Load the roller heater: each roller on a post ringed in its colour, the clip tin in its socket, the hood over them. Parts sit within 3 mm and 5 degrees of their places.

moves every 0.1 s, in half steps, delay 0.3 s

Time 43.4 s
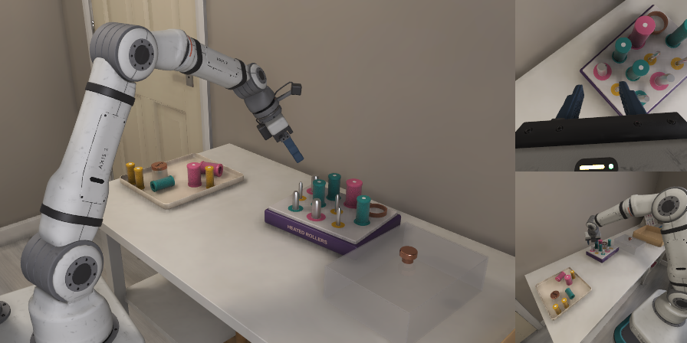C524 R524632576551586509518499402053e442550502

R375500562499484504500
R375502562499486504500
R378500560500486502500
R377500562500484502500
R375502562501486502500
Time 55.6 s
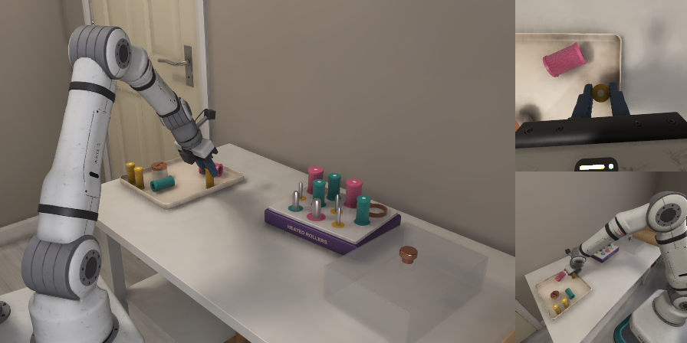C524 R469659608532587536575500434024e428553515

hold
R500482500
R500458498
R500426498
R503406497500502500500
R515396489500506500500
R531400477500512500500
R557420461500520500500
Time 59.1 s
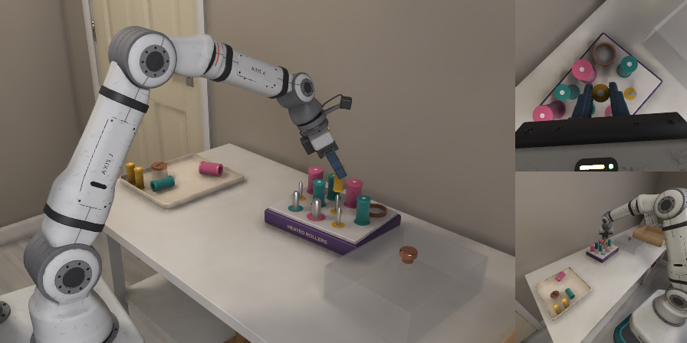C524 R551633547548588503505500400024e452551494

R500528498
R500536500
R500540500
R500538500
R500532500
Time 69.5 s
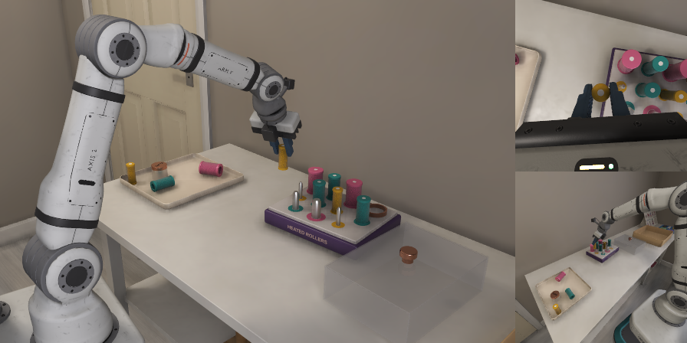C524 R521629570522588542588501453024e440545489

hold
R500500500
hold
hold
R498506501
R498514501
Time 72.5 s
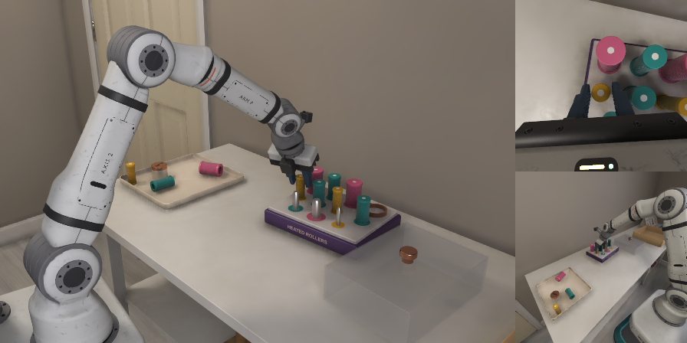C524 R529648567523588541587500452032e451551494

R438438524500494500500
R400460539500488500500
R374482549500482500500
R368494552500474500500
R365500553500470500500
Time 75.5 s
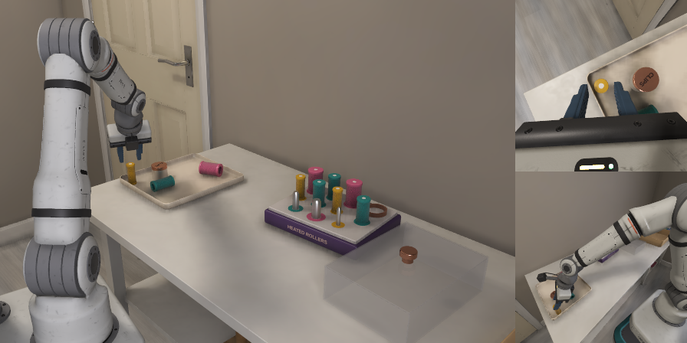C524 R411650614483587546594500535038e415548509

R499512504
hold
R500500500
R500500498500500500480
hold
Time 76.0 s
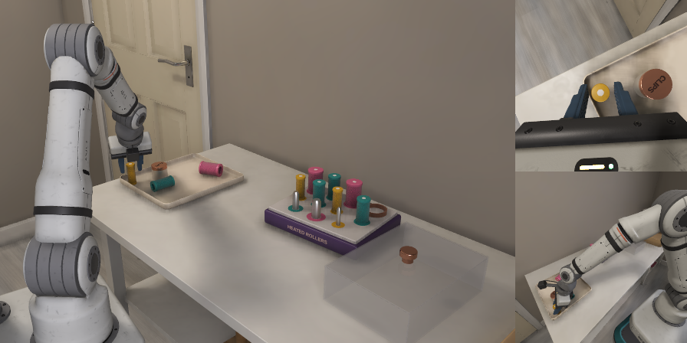C524 R410659617483587546594500535038e415552515

hold
hold
hold
hold
hold
hold
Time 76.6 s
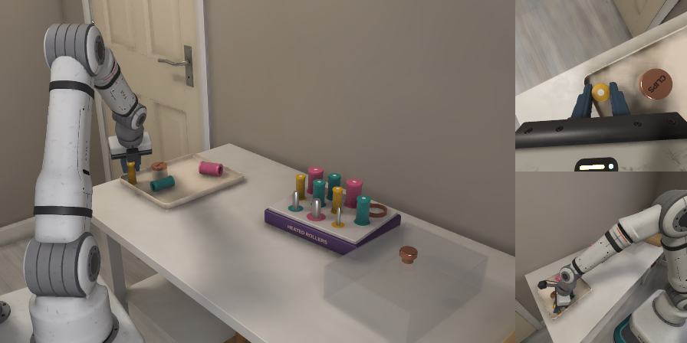C524 R410659616483587546594500535024e415552515

R500480500
R500456500
R500424500
R503404497
R522390485500506500500
R546392472500510500500
R577420455500516500500
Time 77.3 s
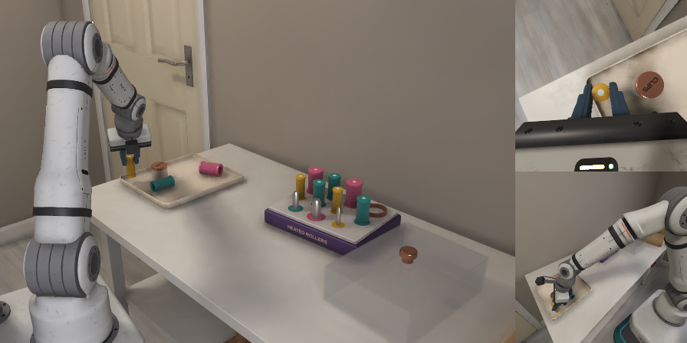C524 R410651617483587546594500535024e415550511

R601458441500522500500
R616486432500528500500
R620496431498530500500
R620500431498532500500
R621502429498532500500
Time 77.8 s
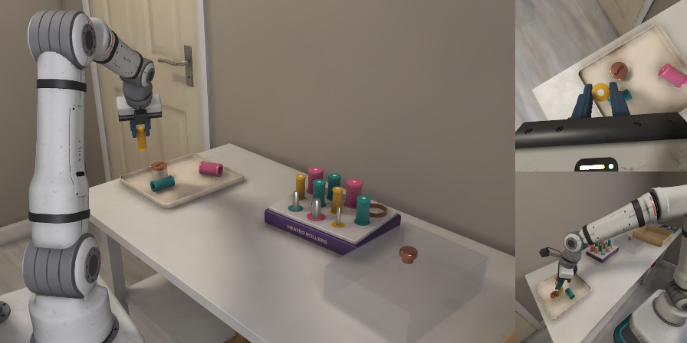C524 R425629608488587548597500525024e417543495

R619502429500532500500
R619502429500532498500
R621502429499534498500
R621500429499534498500
R621502429498532500500
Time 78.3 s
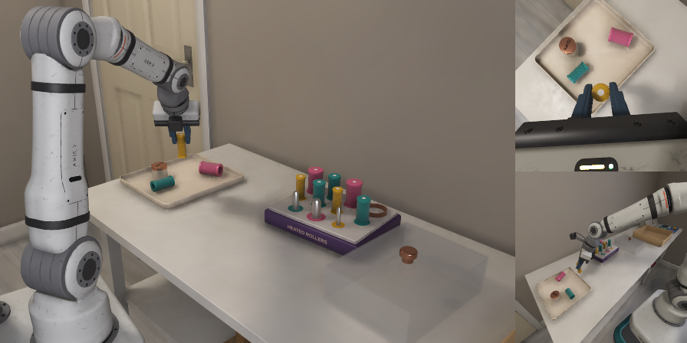C524 R455628590500587549600501498024e420540483

R621502429498532500500
R621502429500532500500
R621500429500532498500
R621500427499532498500
R621502427499534498500
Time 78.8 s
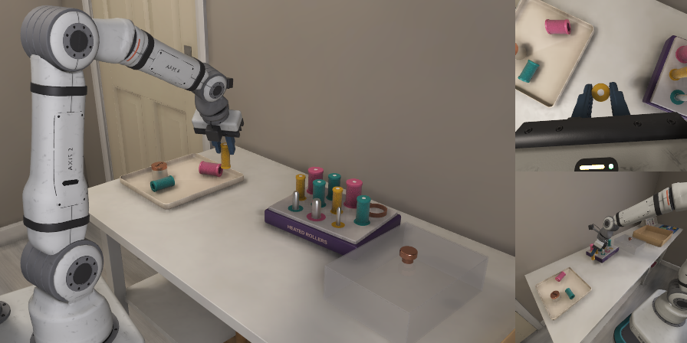C524 R485628571514588546595501470024e423540478

R621502427498532500500
R621502427500530500500
R621502429500526498500
R619504429499522498500
R610508432499516498500
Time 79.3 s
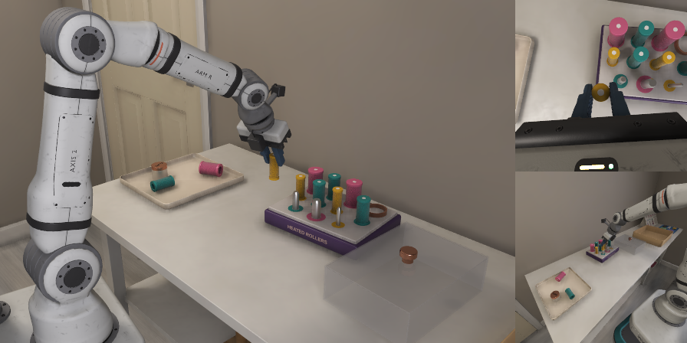C524 R513628554526587541584500446024e430541478

R597514442500510500500
R570522460
R543528478
R517520490499500498500
hold
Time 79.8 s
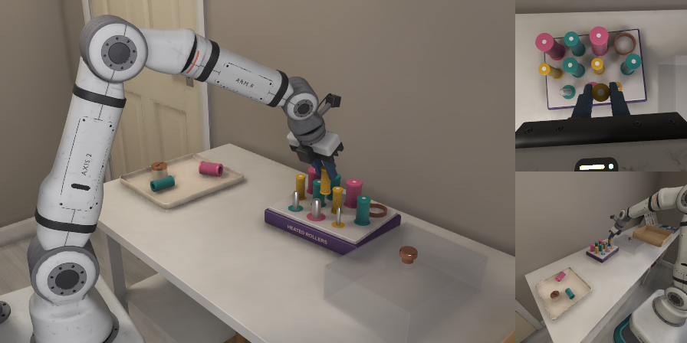C524 R541629536533587535573500431024e445545479

hold
hold
R500508502
R500514502
R500520502
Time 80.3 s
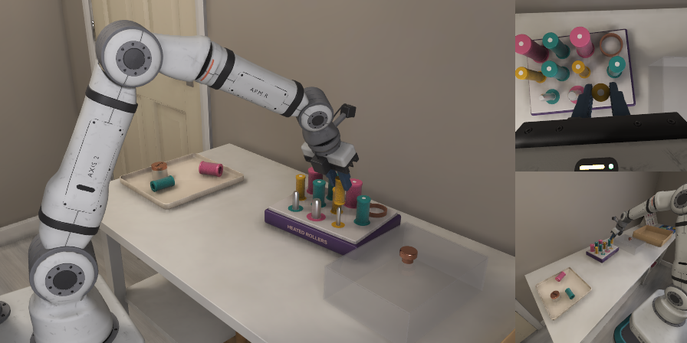C524 R549633531534587535572500431024e449546479

R500520500
R500528500
R500534500
R500540500
R500538500
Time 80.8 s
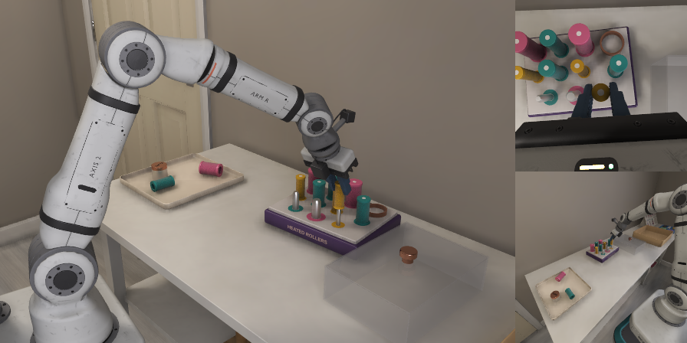C524 R549637532534587535572500431024e450547480

R500534500
R500526500
hold
R500504500
hold
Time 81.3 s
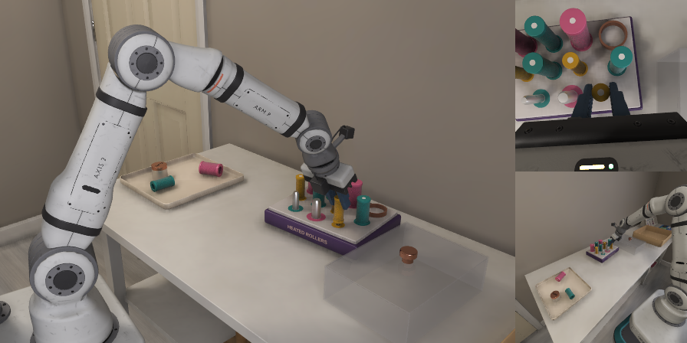C524 R549646532534587535572500431024e454549481

hold
R500500500500500500510
R500500500500500500508
hold
hold
hold
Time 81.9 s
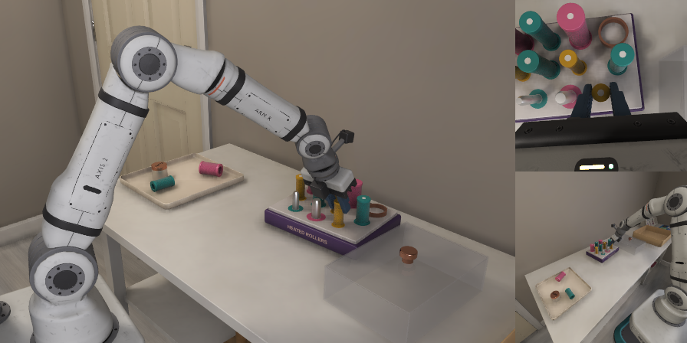C524 R549648532534587535572500431030e455549482

hold
R500484500
R498466501
R492446508
R481438520500500500521
R457448547494494499500
R430468575488488497500
R415488592478476497500
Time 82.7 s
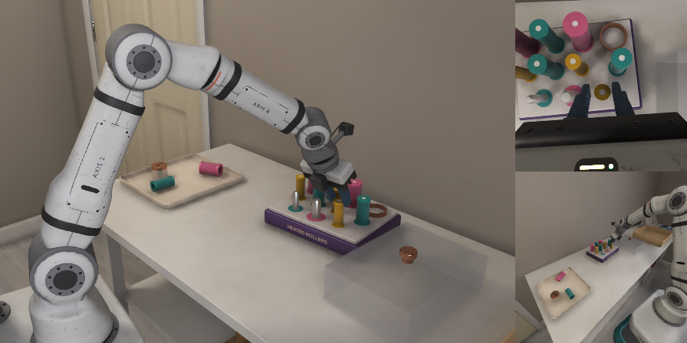C524 R548642532534587535572500431032e452548481

R410498595470468495500
R411500593463458493500
R409500593459452492500
R411502591455448491500
R413502594455448491500
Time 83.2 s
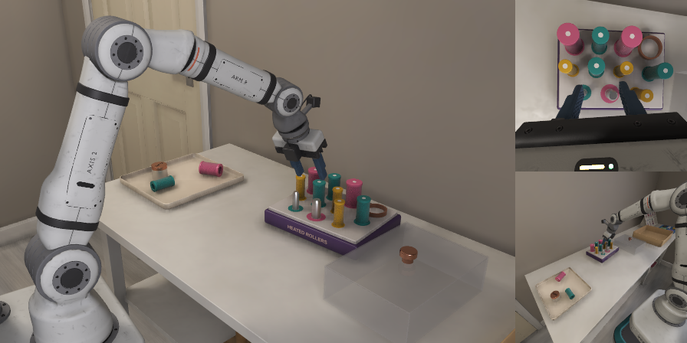C524 R532635551532591527582488443053e443545486

R413502594455448491500
R411500591455450491500
R413500592455450491500
R415498594455450491500
R415498594455448491500
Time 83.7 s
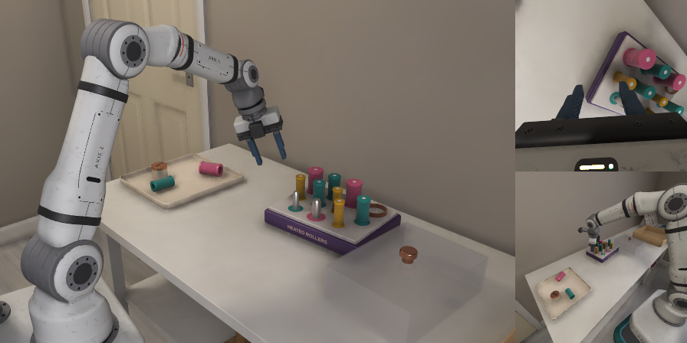C524 R509635575532595504594468493053e438549501

R415498594455448491500
R415498594455450491500
R417498595455450491500
R417498595455450491500
R417498595457450491500
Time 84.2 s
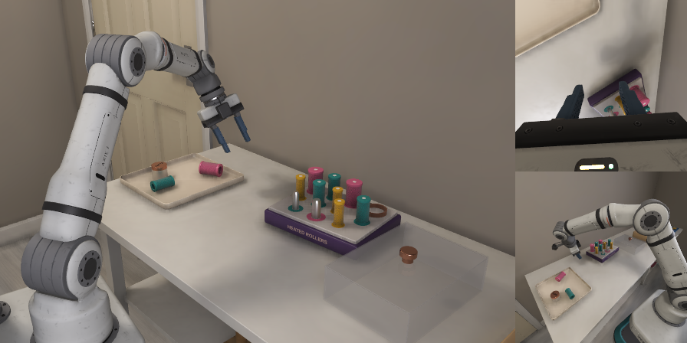C524 R487634599544588483582469548053e432560524

R419508595463456491500
R424524588469464492500
R448558561479474495500
R476584531486484497500
R496576509494492499500
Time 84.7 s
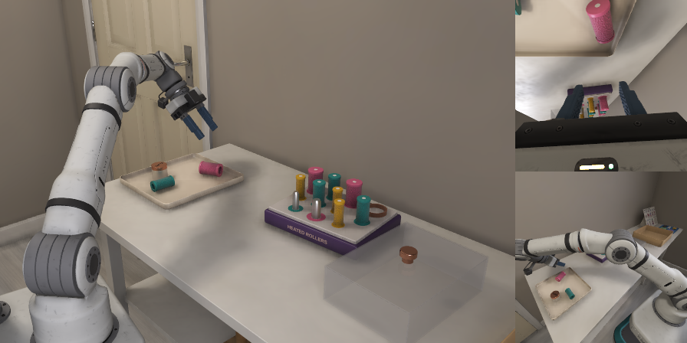C524 R468633621558577474553489584053e421582547

R499556504
R500528500
hold
R502502500
hold
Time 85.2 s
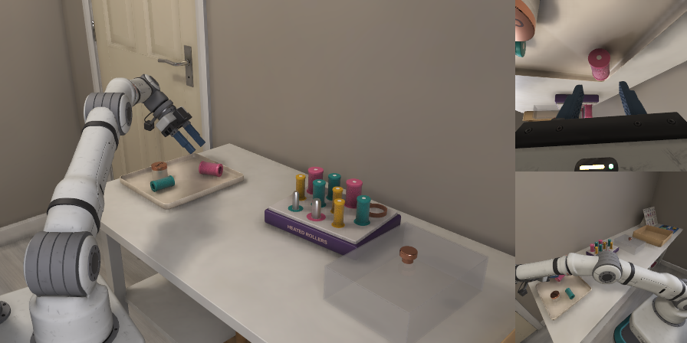C524 R458650633566570473538500593053e416597556

R502502500
R507510496
R514524493
R523538491
R527546490
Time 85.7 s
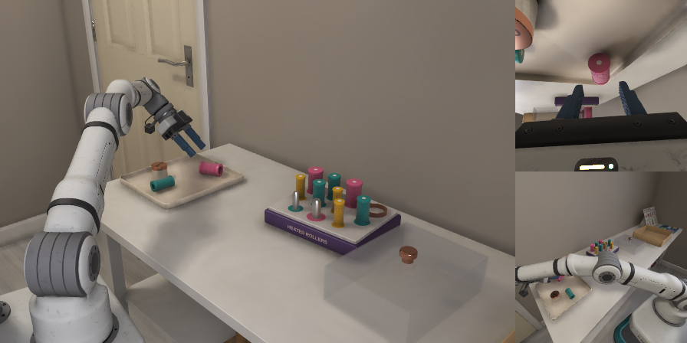C524 R459651633565571473538500593053e416597556

R528548488
R523544489
R516532492
R512522495
R507510498
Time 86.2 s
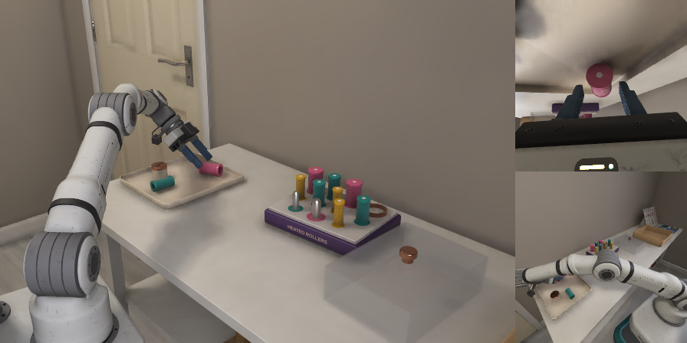C524 R463660630565571473538500593053e419597556

hold
hold
R500498500500502500480
hold
R500500500500500500500
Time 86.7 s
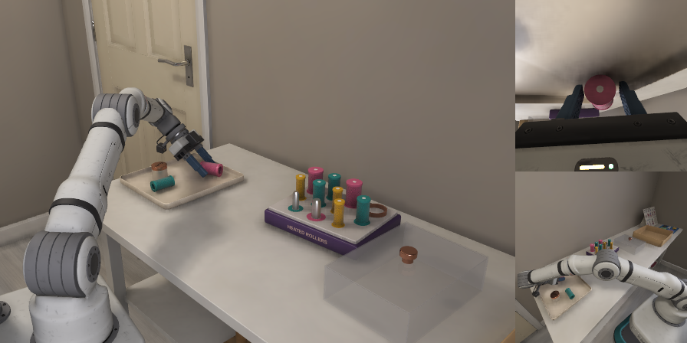C524 R467666629565571473538500593053e420597556

hold
hold
hold
hold
hold
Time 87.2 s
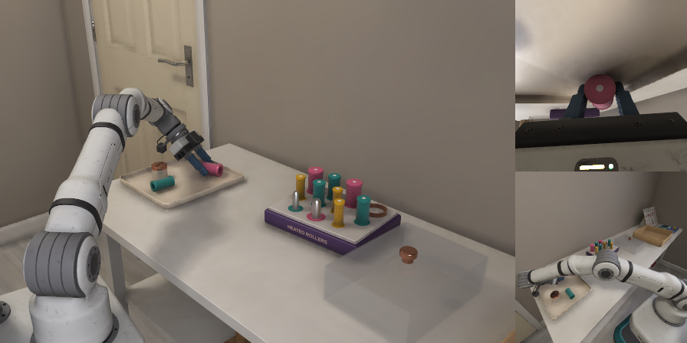C524 R467666629565571473538500592039e420598556

R500480500
R500458500
R498428500
R500406498502504500500
R503390495512510503500
R510388486521516505500
R525402465531526508500
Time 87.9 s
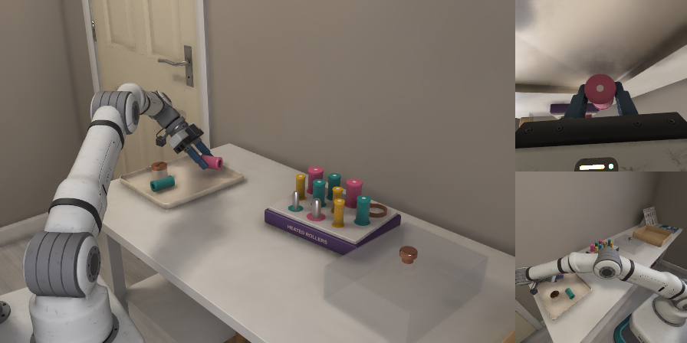C524 R467661629565571473538500592038e420595555

R541424442540534512500
R561456422550542514500
R570480408556548516500
R576498403560550517500
R578502404560550517500
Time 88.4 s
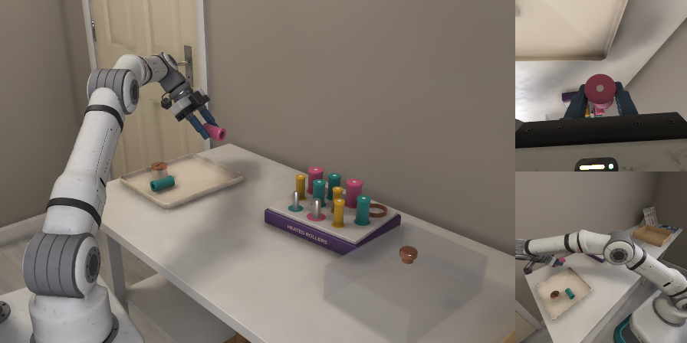C524 R472634623557579478554483582038e424578544

R578500404560548515500
R579500404558548514500
R579498404558548516500
R581498407558548516500
R581496407560550515500
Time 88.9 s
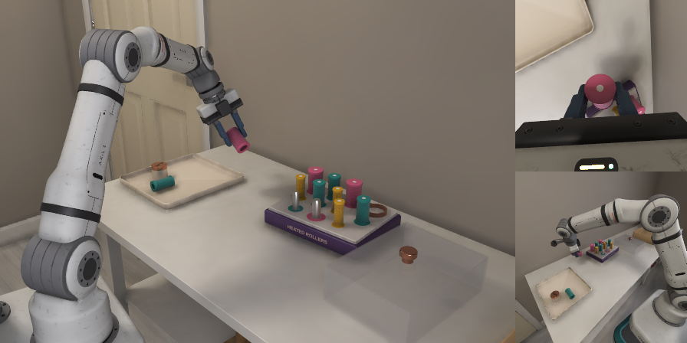C524 R491632598540591503585461535038e432553514

R581496405558550514500
R578494408556546514500
R575494416552542513500
R575494416547538512500
R575496414539534510500
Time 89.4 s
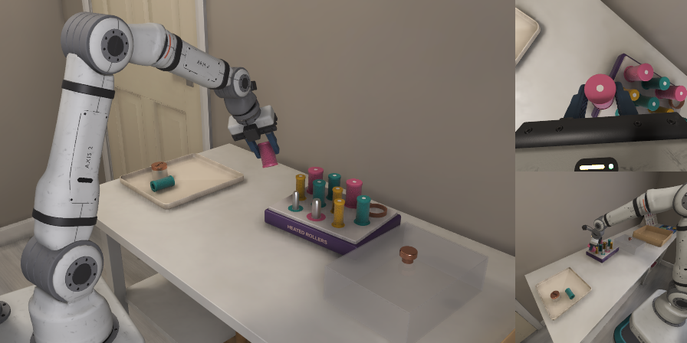C524 R509632576536588532593469481038e434544489

R573502415529526507500
R567510420519518505500
R550520440510508502500
R530526462504504501500
R512520484
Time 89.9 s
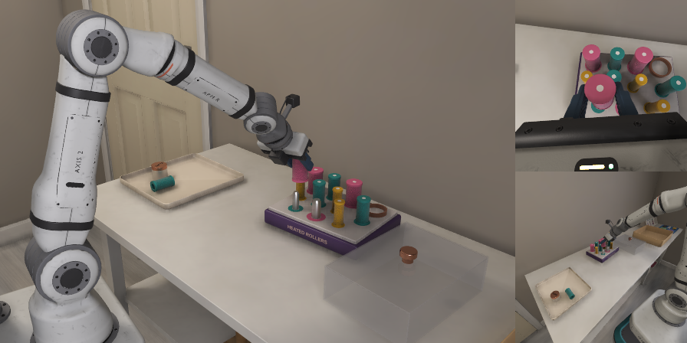C524 R530631551543573554581496441038e435542478

R503508495500500500500
hold
R500498500
hold
R500506502
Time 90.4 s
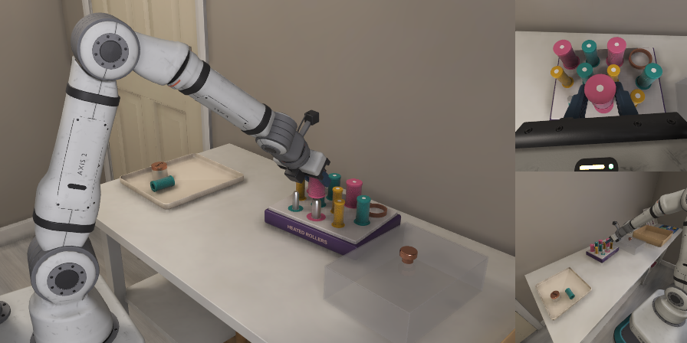C524 R538635542544571555578500437038e440543477

R500514502
R500520500
R500520500
R500526500
R500534500
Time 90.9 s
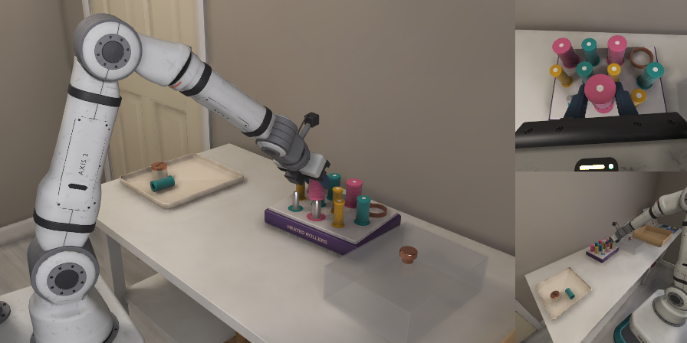C524 R538637542544571555578500438038e441543478

R500540500
R500540500
R500536500
R500528500
R500516498
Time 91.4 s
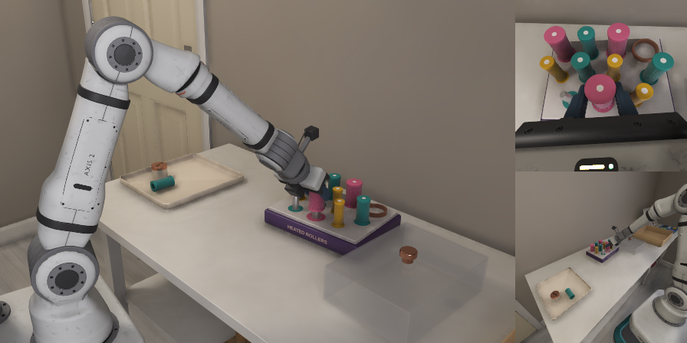C524 R538645542544571555578500438038e445545480

hold
hold
R500500500
hold
hold
hold
